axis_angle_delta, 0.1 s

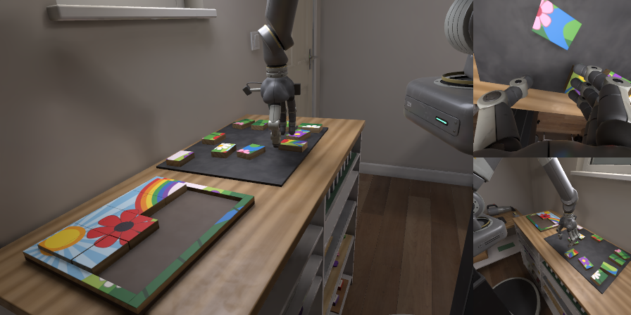R 411 -334 84, -1 -6 -100, -23 -97 6, 74, tips 0 -50 176, 30 47 178, 0 47 178, -30 47 178. Base. Camera 448 625 385, 10 -93 -36, -99 -7 -8

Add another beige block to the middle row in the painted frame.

position: -3.5 -4.5 -0.7; rotation: 0.09 -0.05 -0.99 8.5; gripper: 7.4; thumb: 0.0 0.0 0.0; index: 0.0 0.0 0.0; middle: 0.0 0.0 0.0; ring: 0.0 0.1 0.0
base: 0.0 0.0 0.0
